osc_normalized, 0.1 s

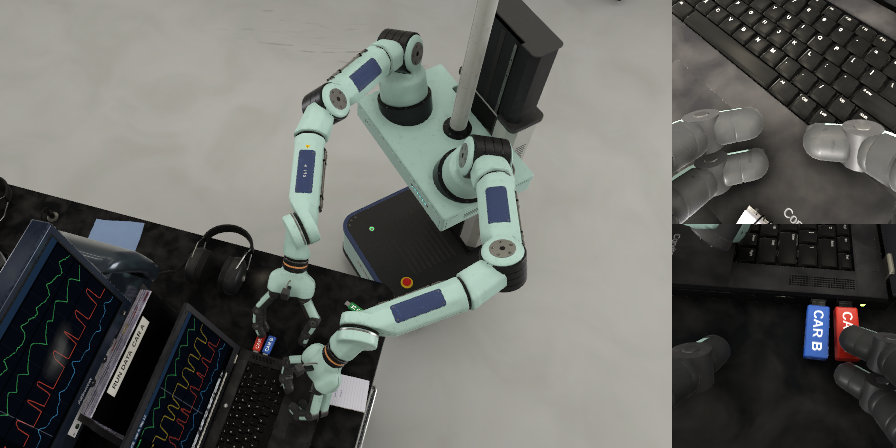R 742 370 1011, 47 48 -74, 71 -70 0, 80, tips 0 -52 177, 15 50 178, -15 51 178. L 798 528 1017, 64 1 -76, 0 -100 -2, 24, tips 0 24 158, 15 -23 160, -15 -22 159. Camera 879 942 2546, -23 -44 -87, -88 47 -1

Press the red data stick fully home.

[0.004, 0.002, 0.008, 0.000, 0.000, 0.000, -0.06, 0.000, 0.000, 0.000, 0.000, 0.000, 0.000, 0.000, 0.000, 0.000, 0.000, 0.000, 0.000, 0.000, 0.000, 0.000, 0.66, 0.000, 0.000, 0.000, 0.000, 0.000, 0.000, 0.000, 0.000, 0.000]
